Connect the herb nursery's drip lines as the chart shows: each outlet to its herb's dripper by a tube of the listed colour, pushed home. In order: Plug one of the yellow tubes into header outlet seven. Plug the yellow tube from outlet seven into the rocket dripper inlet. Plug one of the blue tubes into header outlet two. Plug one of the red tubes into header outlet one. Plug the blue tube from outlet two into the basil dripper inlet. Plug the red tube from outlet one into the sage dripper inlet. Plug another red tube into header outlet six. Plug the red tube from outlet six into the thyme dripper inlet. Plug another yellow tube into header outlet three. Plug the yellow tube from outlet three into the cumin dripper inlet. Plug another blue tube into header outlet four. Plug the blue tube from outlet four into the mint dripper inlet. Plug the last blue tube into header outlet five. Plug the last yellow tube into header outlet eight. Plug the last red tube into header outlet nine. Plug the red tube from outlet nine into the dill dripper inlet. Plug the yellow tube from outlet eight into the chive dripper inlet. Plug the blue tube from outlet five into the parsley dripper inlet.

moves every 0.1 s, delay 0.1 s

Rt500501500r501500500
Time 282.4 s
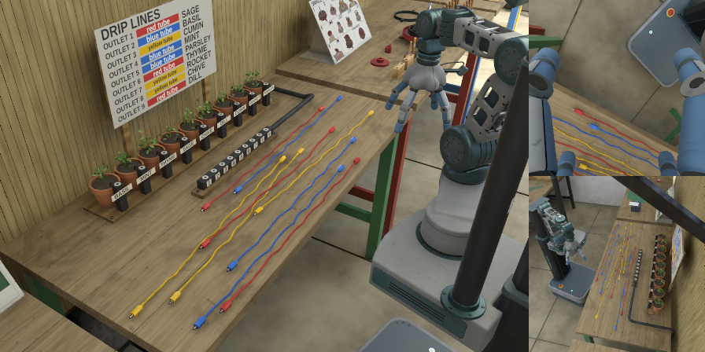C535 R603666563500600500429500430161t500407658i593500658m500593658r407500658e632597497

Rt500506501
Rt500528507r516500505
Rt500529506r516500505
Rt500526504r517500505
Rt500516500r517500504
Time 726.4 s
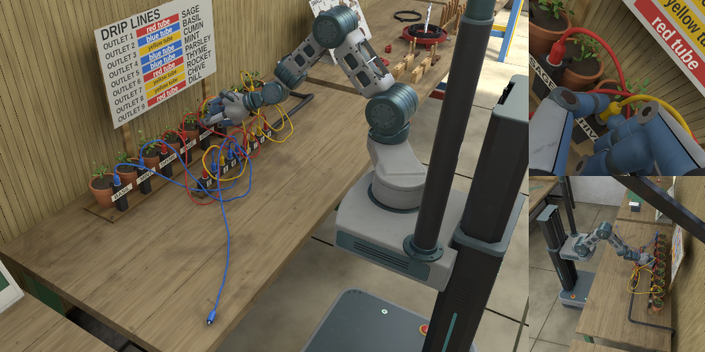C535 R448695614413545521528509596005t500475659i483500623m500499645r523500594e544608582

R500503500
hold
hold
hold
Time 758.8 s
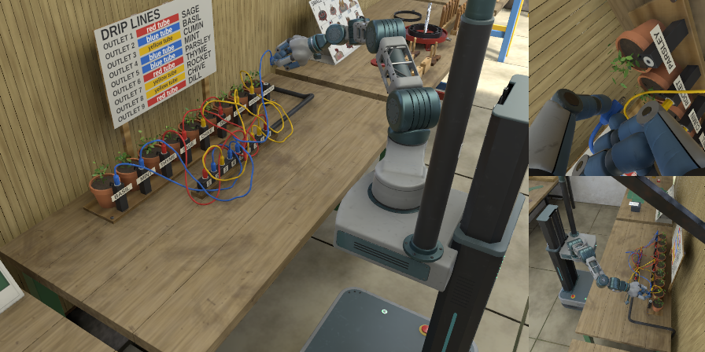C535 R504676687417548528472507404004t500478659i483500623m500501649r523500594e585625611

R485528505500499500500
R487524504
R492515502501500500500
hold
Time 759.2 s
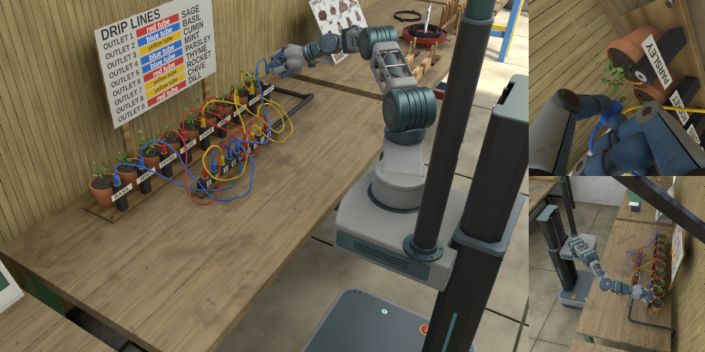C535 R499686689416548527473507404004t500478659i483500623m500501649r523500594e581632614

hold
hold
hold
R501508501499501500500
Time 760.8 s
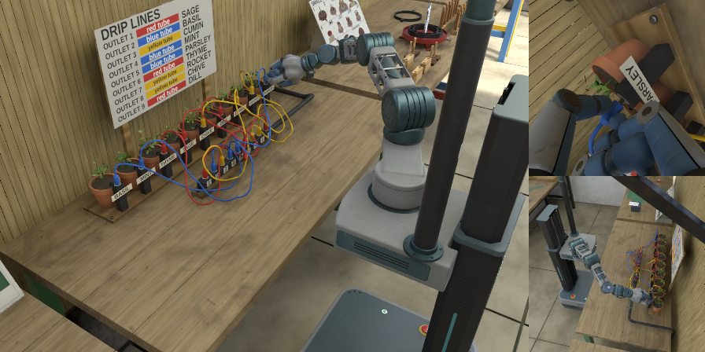C535 R499695689416547528471505404004t500479658i483500623m500501649r523500594e580637616

R500505500
R500508500
R500511500
R500513500e501509501
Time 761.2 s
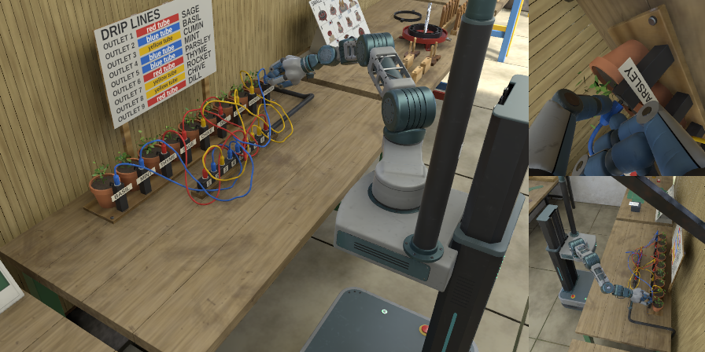C535 R499695689416547528471506404003t500479658i483500623m500501649r523500594e580638616

R500513500
R500510500
R500504500
R500500500
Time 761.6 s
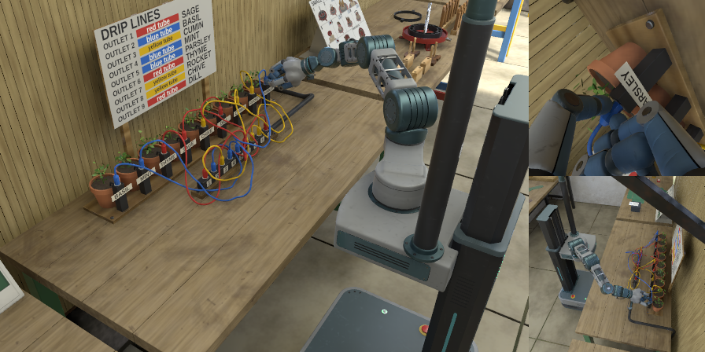C535 R499697690416546528471506404004t500479658i483500623m500502649r523500594e580639616

R499499500
hold
hold
Rt500493498m500499500
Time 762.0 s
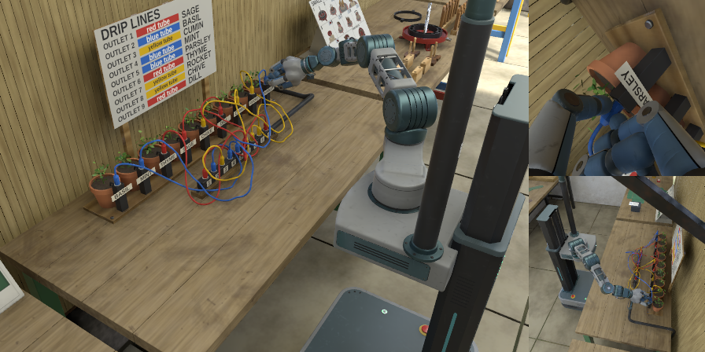C535 R499696690416547528471505404004t500479658i483500623m500502649r523500594e580639616

Rm500499500
Rt500493497m500501500
R500500501t500493497m500501500
Rt500488500
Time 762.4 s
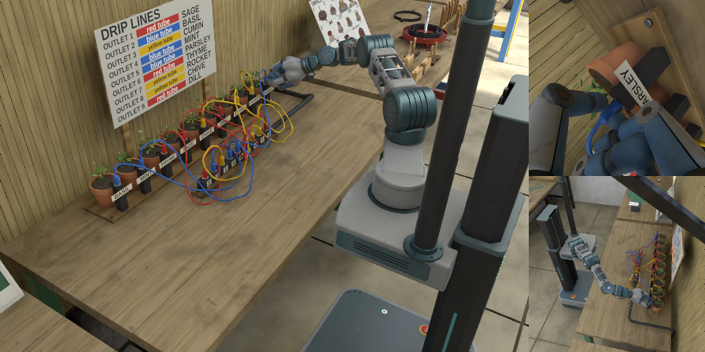C535 R499696689416547527471505404010t500472656i483500623m500501649r523500594e580639616

Rt500484502
Rt500488503
hold
hold
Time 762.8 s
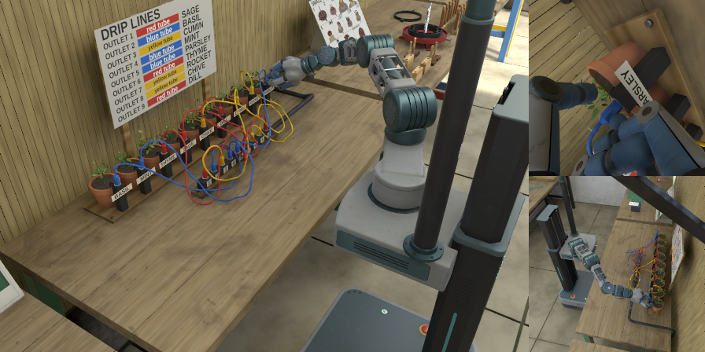C535 R499696689416547528471505404026t500457657i483500623m500502649r523500594e580639616

R507498498
R515496495
R524492492t500501500
R530489488t500502500
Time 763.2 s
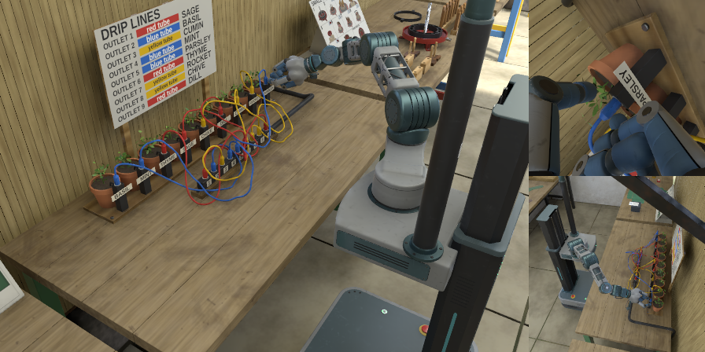C535 R503695688416547528471505404027t500456658i483500623m500502649r523500594e583637615

R535483484
R539477480t500502500
R540474478
R539474475499500500500
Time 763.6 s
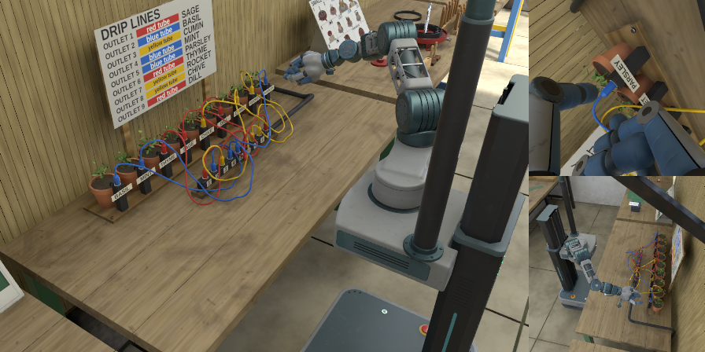C535 R518687681417547528471505405025t500458658i483500623m500502649r523500594e593627610

R535476468496501502500
R529480460494501503500
R520486453491502505500
R512492448488504506500
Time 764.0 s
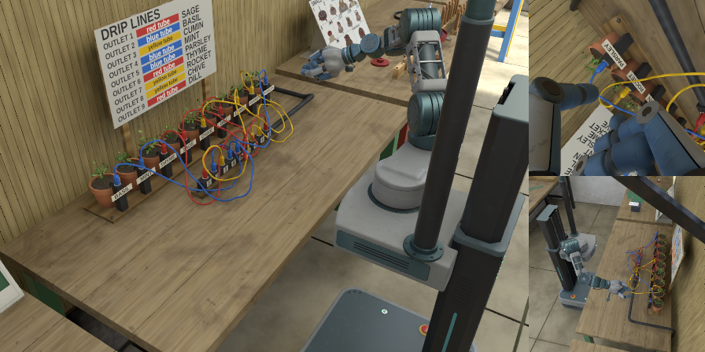C535 R532678667416546528468499405024t500459658i483500623m500502649r523500594e605614598

R507496445487504507500e514481468
R504498444487504507500
R502499444487504507500
R498500444487504507500
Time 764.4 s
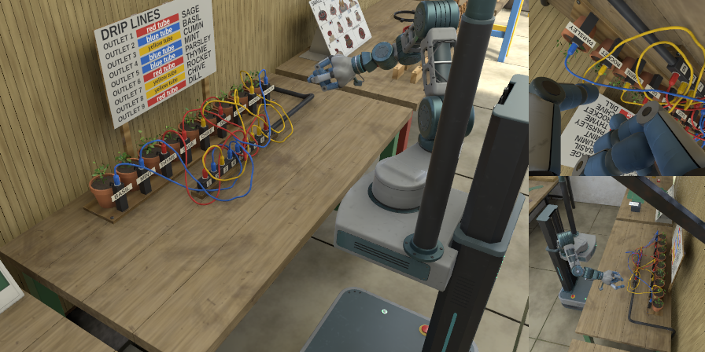C535 R535676644413542527462479410024t500459658i483500623m500502649r523500594e611605585

R495501444487504507500
R494501445487504506500
R491502445488504506500
R488504446489504506500e498495477
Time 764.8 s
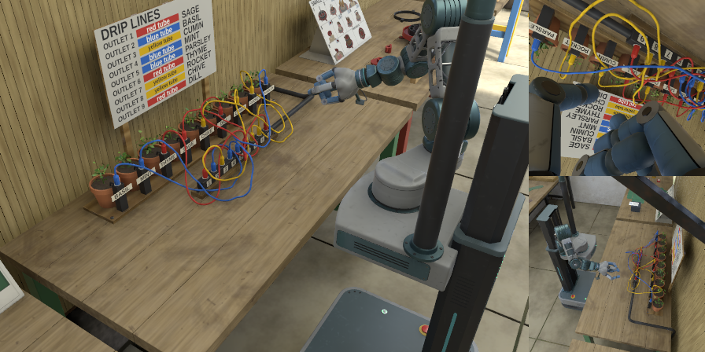C535 R534676621411539526459460418024t500459658i483500623m500502649r523500594e612599574

R486505447489503506500e497499478
R486504446489503506500e496501476
R486504447489504506500e494501476
R486504448490504506500
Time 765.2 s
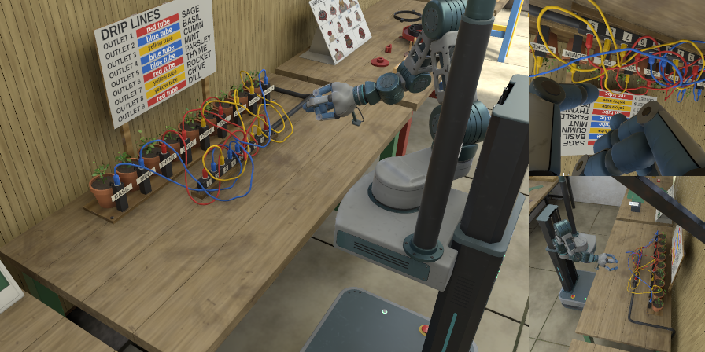C535 R528678598410535525458444428024t500459658i483500623m500502649r523500594e611597564

R488504455491503505500e491503478
R490503466493502504500e493503479
R494501479496501502500
hold
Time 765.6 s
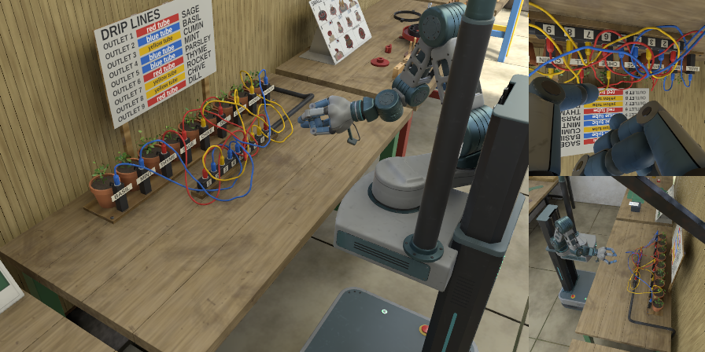C535 R523679581409532526459433438024t500459658i483500623m500502649r523500594e607598555

hold
hold
hold
hold
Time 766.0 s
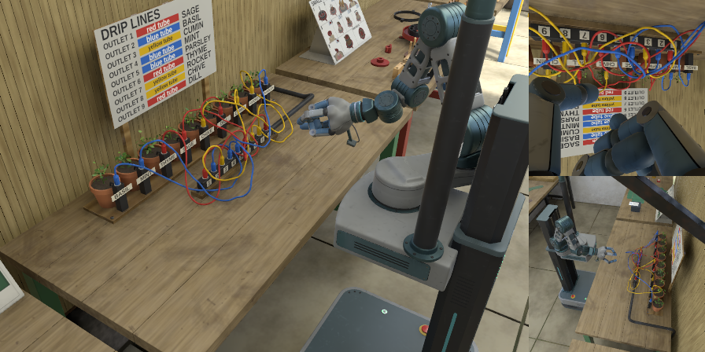C535 R523680580409532526459433438024t500459658i483500623m500502649r523500594e606598554

hold
hold
hold
hold
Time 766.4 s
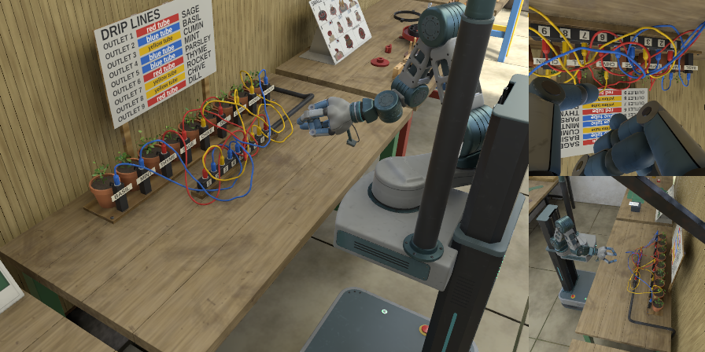C535 R523680581409532525459433438024t500459658i483500623m500502649r523500594e606598554

hold
hold
hold
hold
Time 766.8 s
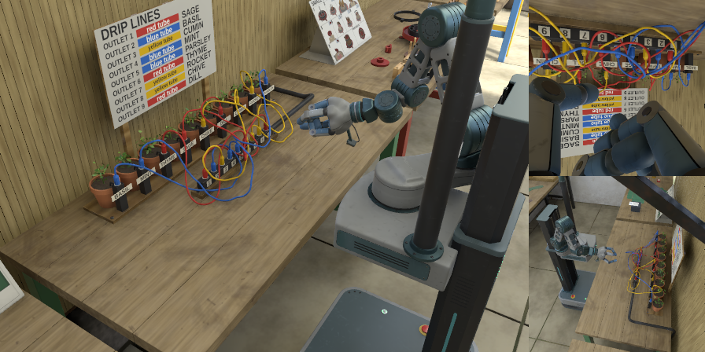C535 R523680580409532525459433438024t500459658i483500623m500502649r523500594e606598554

done
